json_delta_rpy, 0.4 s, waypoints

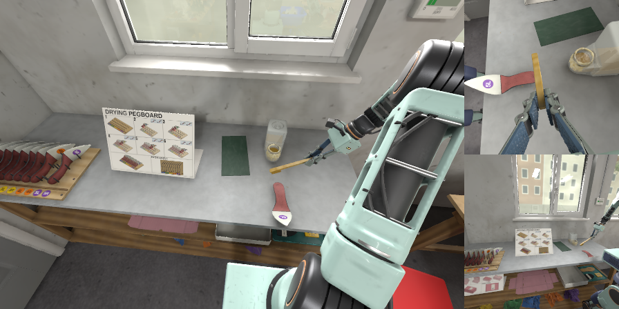R 519 -122 166, 0 50 -86, 99 10 5, 13. Base. Head 6 49. Camera -2 143 761, 66 7 -75, 10 -99 0

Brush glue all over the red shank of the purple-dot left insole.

{"arm": {"position": {"x": -52.0, "y": -31.3, "z": -60.7}, "rotation": {"roll": 16.8, "pitch": 3.0, "yaw": -0.8}, "grip": 0.07}, "base": {"forward": 0.0, "left": 0.1, "turn_left": 0.0}, "head": {"pan": -0.2, "tilt": -0.1}}
